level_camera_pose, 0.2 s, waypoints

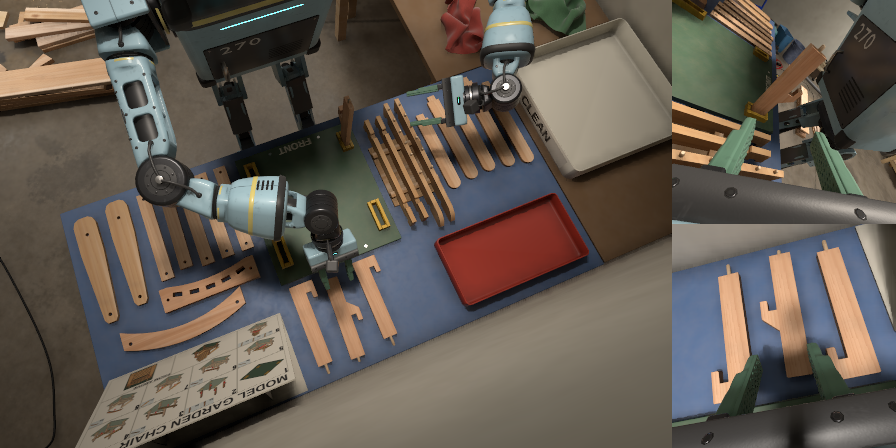R 36 1036 170, 19 83 -52, -93 -2 -37, 49. L 217 947 572, -94 35 0, -17 -46 87, 60. Base. Camera 1112, 3 96 28, 100 -3 0
R509759293519583448407498463049 L554737393406535500483454587060 B500500500

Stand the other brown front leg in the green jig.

R509764286520582446406500466049
